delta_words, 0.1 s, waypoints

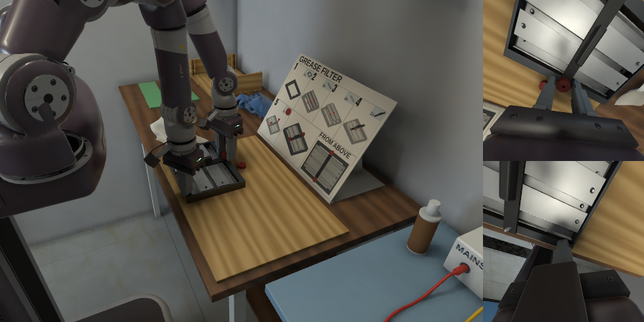R -140 568 708, -1 100 0, 85 0 -53, 0. L -43 555 861, 0 100 0, -69 0 72, 33. Base. Camera 613, 0 56 83, 100 0 0

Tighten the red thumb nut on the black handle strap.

R down 2 tipaway 0 L right 0 ccw 43 B500500500
